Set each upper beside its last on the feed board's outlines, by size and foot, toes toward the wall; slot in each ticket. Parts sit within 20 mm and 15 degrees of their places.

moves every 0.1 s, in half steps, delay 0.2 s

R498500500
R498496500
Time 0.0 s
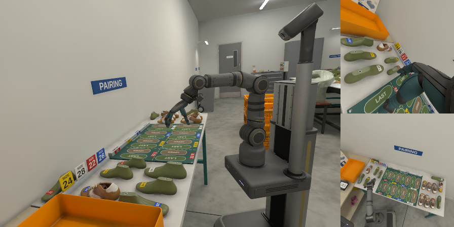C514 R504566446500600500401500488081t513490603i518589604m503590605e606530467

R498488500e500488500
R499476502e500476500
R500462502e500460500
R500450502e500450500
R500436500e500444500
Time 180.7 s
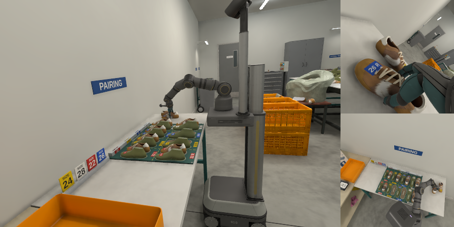C514 R491613664500600500523500597050t513507605i517570605m503568605e534528587

R503420495
R505402478
R510396456
R518410423
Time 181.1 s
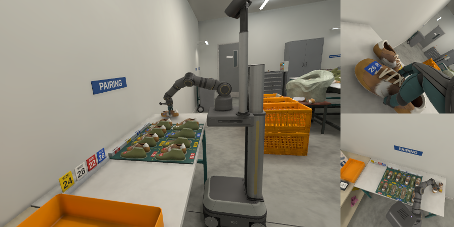C514 R492606664500600500523500597050t513507605i517570605m503568605e535523586

R524430395
R529458374500502500500
R530476363
R532490360
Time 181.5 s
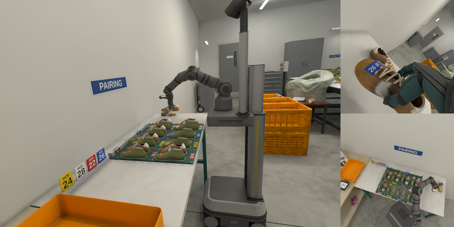C514 R494591654500600500523500597050t513507605i517570605m503568605e541511577

R533496358
R533500358
R533502358
R533502358500502498500
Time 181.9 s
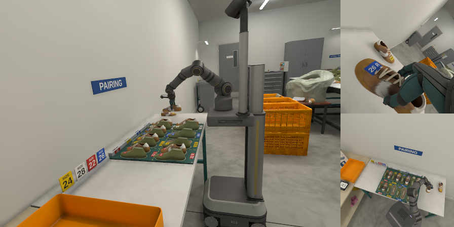C514 R498588632499600500524500597050t513507605i517570605m503568605e549504563

R532502360e560486434
R532500360
R532500360500502500500
R531500359
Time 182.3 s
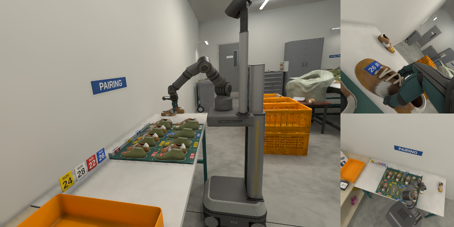C514 R504589609499600500524500597050t513507605i517570605m503568605e559500551

R531500359
R532500360
R532502360
R532504360500502498500
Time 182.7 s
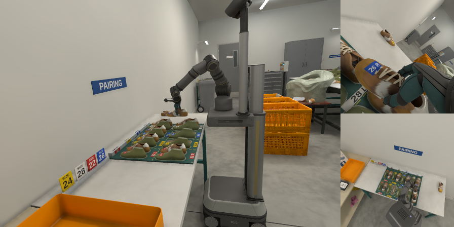C514 R508589586499600501525500597050t513507605i517570605m503568605e568498543

R531506365
R528510378
R524514397
R517518428
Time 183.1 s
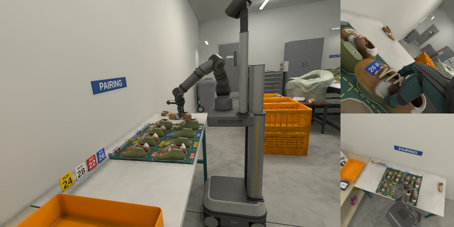C514 R514589563499600501526499597050t513507605i517570605m503568605e575499538

R512520456
R505514480
hold
hold
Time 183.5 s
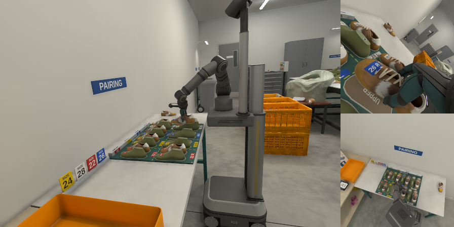C514 R517592549500600501526499597050t513507605i517570605m503568605e577502534

hold
R499500502
hold
R499504502
R497512503
R497530503498500500500
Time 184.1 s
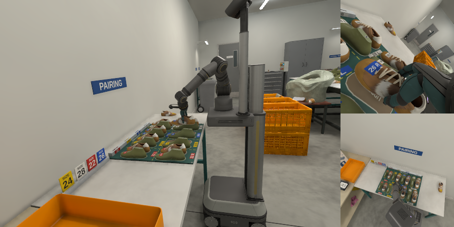C514 R517593548500600501526499597050t513507605i517570605m503568605e577502533

R495550503
R497564503
R499568502
R499562502
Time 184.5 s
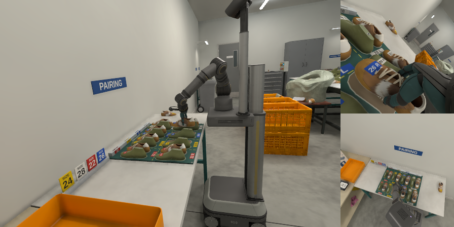C514 R517598548500600500526500597050t513507605i517570605m503568605e576504532

R499552502
R500540502
R500528502
R500516502
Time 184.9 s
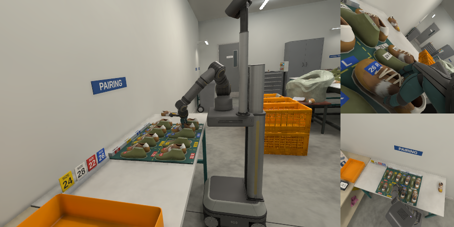C514 R516608548500600500526500597050t513507605i517570605m503568605e572510529

hold
hold
hold
R499500502
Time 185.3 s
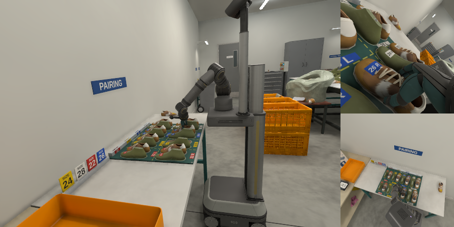C514 R516611548500600500526500597050t513507605i517570605m503568605e571512528

Rt502514499
Rt502511499i500493499m500496499
R500498502t500504500i500497500m500499500
Rt499500500i500501500m500501500
Rt499499500i500501500m500502500
R500496502t499498500i500502500m500502500
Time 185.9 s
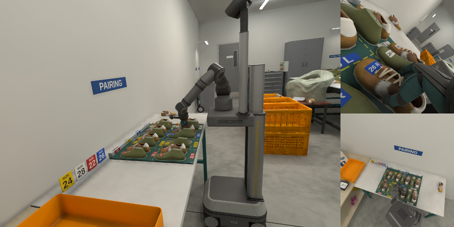C514 R516611548500600500526500597050t514506605i517570605m503568605e571512528

R500488502t500498500i500502500m500503500
R499476502t500495500i500506500m500507500
R499452502t500493500i500508500m500510500
R498426507t500495500
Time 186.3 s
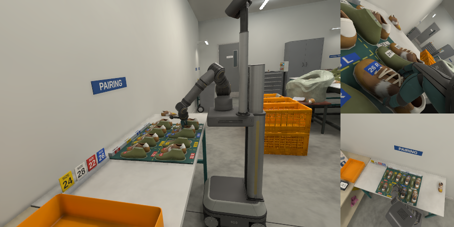C514 R516611548500600500526500597055t513504605i518573605m503571605e571512528

R495406522
R490398544
R481410575500500502500
R476430603
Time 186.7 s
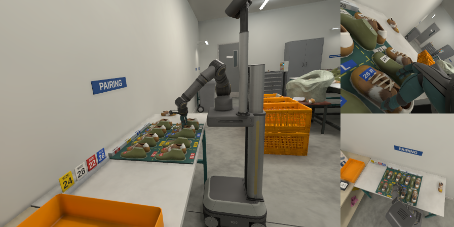C514 R516601549500600500526500597070t513498605i518580605m503580605e574506531

R470456623501500504500
R469474633501500506500
R468488638503500505500
R468496640503500505500
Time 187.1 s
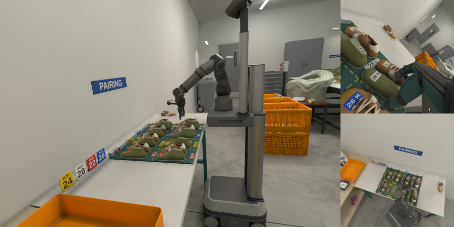C514 R513589563498600500526501597070t513498605i518580605m503581605e575498539

R466498640504498507500
R467500642502498508500
R469500641502500508500
R469500641502500510500
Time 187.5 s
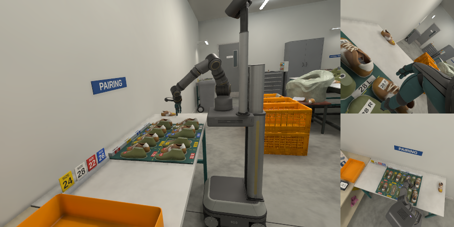C514 R507587584495600501526500597070t513498605i518580605m503581605e569497544

R468500640502500510500
R468500640502500510500
R466500640504500509500
R466500640504500509500
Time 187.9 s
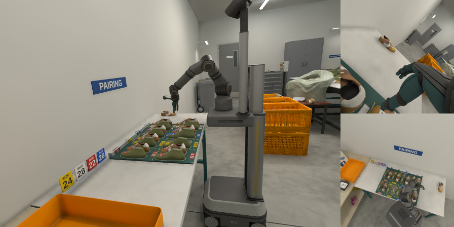C514 R502587607491600502525501597070t513498605i518580605m503581605e561499550

R468500640504500509500
R468500640502500510500
R468500640502500508500
R466500640502498508500
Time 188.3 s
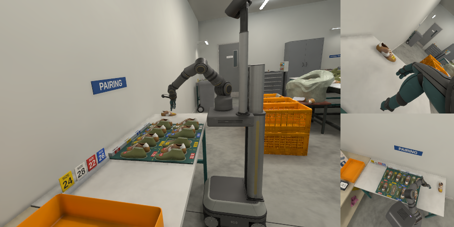C514 R497587629486599503525500597070t513498605i518580605m503581605e552502559

R466500638502498508500
R466500638502498508500
R468504638502500508500
R468508638502500508500
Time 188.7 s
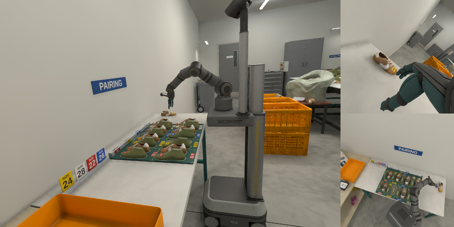C514 R491587651483598504525500597070t513498605i518580605m503581605e544507573

R469522633502500508500
R471536625
R475554601501500506500
R483564572
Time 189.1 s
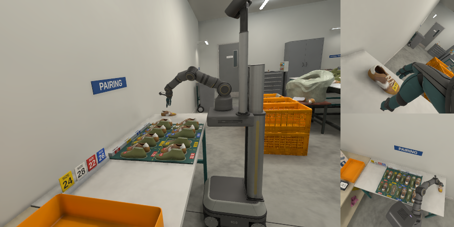C514 R486588673479598505525500597070t513498605i518580605m503581605e540515589

R488560542
R493546520
R498526507
R498512500
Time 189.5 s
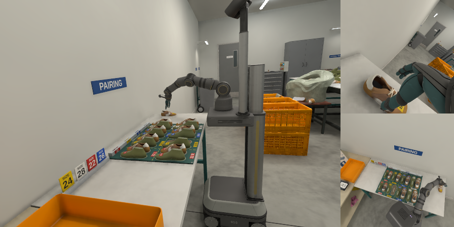C514 R483597687478597506525500597070t513498605i518580605m503581605e538528602

hold
hold
hold
R502508500
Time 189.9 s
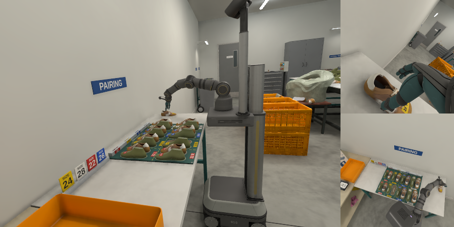C514 R482601688477597506525500597070t513498605i518580605m503581605e538530603

R504518499
R504536499
R504550499500500502500
R502554501
R502550501
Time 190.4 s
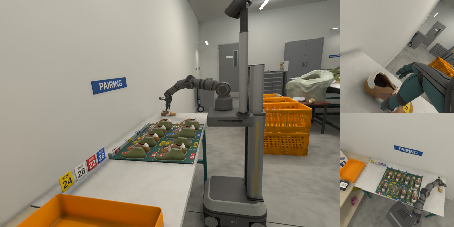C514 R483603688477597506525500597070t513498605i518580605m503581605e538532603

R500536500
R500524500
R502514500
hold
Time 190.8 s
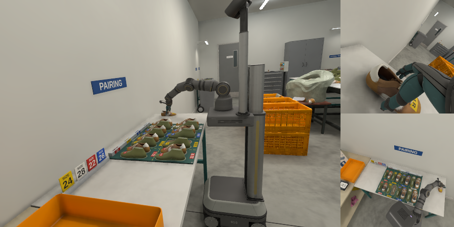C514 R483611688476597506525500597070t513498605i518580605m503581605e537536604

hold
hold
hold
Rt500504500i500494500m500495500
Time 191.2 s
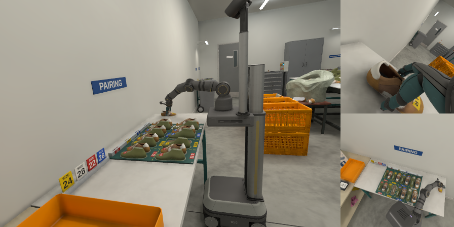C514 R483613688476597506525500597070t513498605i518580605m503581605e537537604

hold
Rt500504500i500494500m500495500
Rt500504500i500494500m500495500
Rt500504500i500494500m500495500
Rt500504500i500494500m500495500
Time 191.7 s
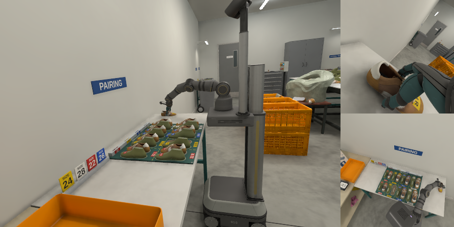C514 R483613688476597506525500597060t513502605i517574605m503575605e537537604

Rt500504500i500495500m500495500
Rt500504500i500495500m500495500
Rt500504500i500495500m500495500
Rt500499500i500495500m501500500
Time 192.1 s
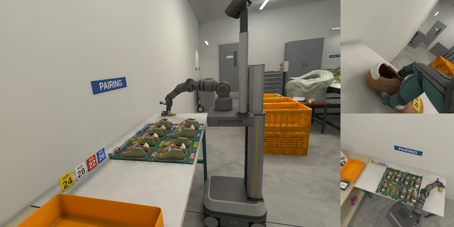C514 R483613688476597506525500597049t513506605i517567605m503570606e537537604

Rt500503500i500499500m500499500
Rt500510499i500497499m500497499
Rt500516499i500494499m500495499
Ri500492499
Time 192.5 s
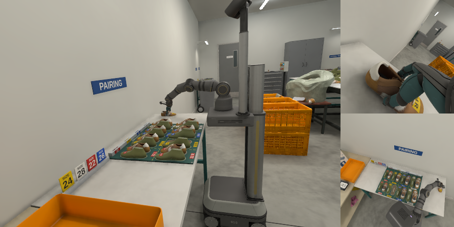C514 R483613688476597506525500597048t513506605i517565605m503568606e537537604

R500492500t501515499i500491499m500493499
R500482500
R500456500i500491499
R500426498
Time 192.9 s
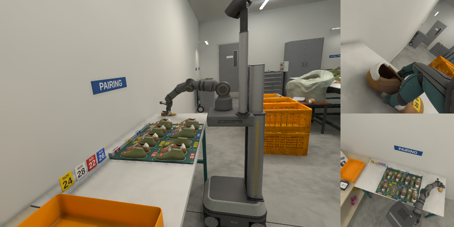C514 R483613688476597506525500597045t513508605i518564605m503568605e537537604

R503402485500496500500
R505392460498490500500
R509402426496478499500
R515422391494464499500
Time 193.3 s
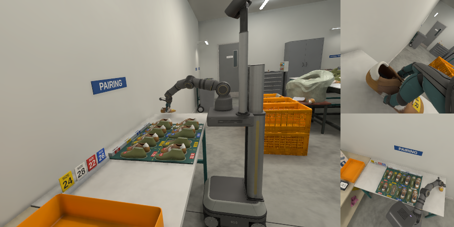C514 R483602687476597506524500597045t513508605i518564605m503568606e538531603

R519450368492450500500
R522472353487440499500
R520488347483432498500
R519496343481426496500
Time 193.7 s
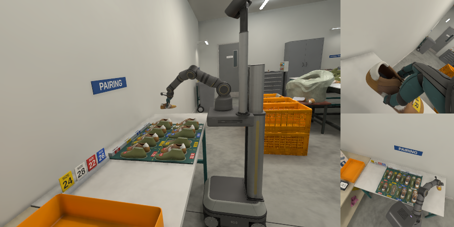C514 R485589670475597498505503600045t513508605i518564605m503568606e543512592

R517498343478420493500
R517498343479414491500
R516496346481410490500
R514496348483408490500
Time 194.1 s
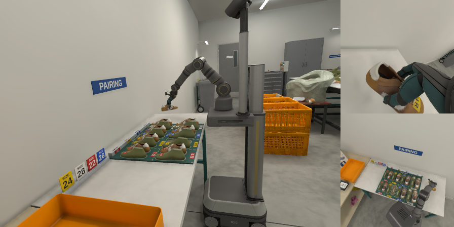C514 R489589645482596479466514593045t513508605i518564605m503567606e556496590

R513496351485408489500
R511496351489406490500
R511496353492406492500
R513498353495406495500
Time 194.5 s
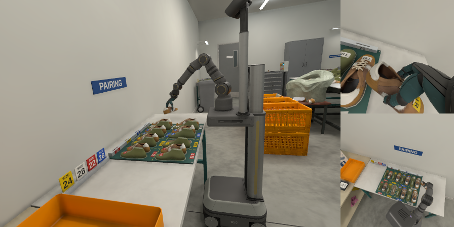C514 R492589620502594467427524564045t513508605i518564605m503567606e567490595

R515498352495406497500
R515498350498406500500
R515498350498406507500
R516498348497406511500
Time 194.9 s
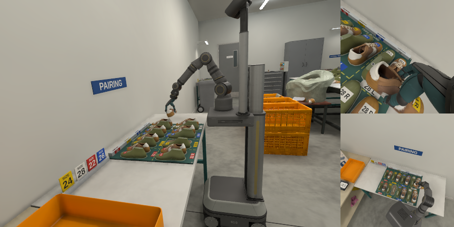C514 R495589596521594472406527519045t513508605i518564605m503567606e570489596

R518498347495408514500
R520498345492410516500
R521498342490410517500
R521498342486412518500
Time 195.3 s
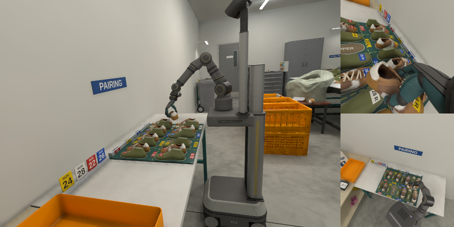C514 R497588572528595484407522469045t513508605i518564605m503567606e569490597

R521498342483416516500
R521498341483422514500
R519498343484428512500
R519500343486434510500
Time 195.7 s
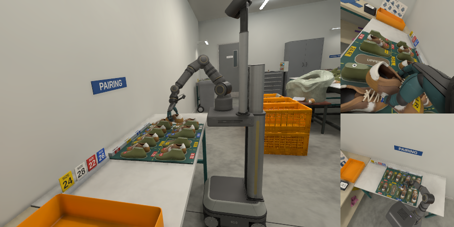C514 R501589547525596491431511428045t513508605i518564605m503567606e564494599

R520506353487442507500
R518512370491452504500
R515516400494466501500
R510520432496478501500
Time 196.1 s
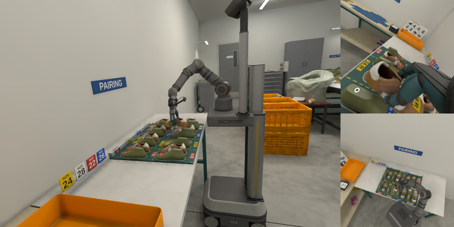C514 R504589522523597492461502408045t513508605i518564605m503567606e552501595

R507516461
R504510483
hold
hold
